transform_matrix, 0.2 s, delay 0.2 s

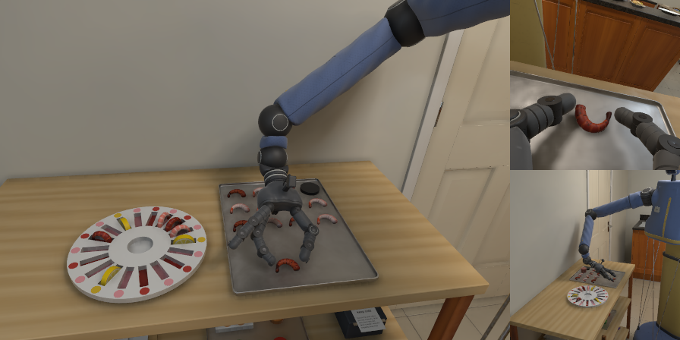R 511 -160 43, -51 75 -42, 77 62 16, 94, tips 0 -35 175, 15 126 155, -15 37 178. Base. Camera 343 381 567, 37 -79 -49, -89 -45 3
matrix: -0.382 0.769 -0.512 0.511 0.240 0.618 0.749 -0.160 0.893 0.163 -0.420 0.043; gripper: 0.094; thumb: 0.000 -0.035 0.175; index: 0.015 0.126 0.155; middle: -0.015 0.037 0.178
base: 0.000 0.000 0.000

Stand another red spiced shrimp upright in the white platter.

matrix: -0.382 0.769 -0.512 0.512 0.240 0.618 0.749 -0.160 0.892 0.163 -0.421 0.032; index: 0.015 0.127 0.156; middle: -0.015 0.036 0.178
